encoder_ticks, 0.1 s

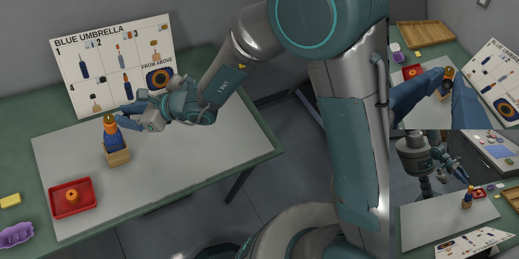R joints 3 37 127 142 40 12, 626 66 324, 71 36 -60, 45 -90 0, 20. Torso joints 398. Base. Camera 219 310 1015, 30 -43 -85, -69 -71 12
2084,2468,3495,3662,2502,2187,20,398,0,0,2048

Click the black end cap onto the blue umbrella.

2081,2472,3487,3662,2497,2191,0,398,0,0,2048
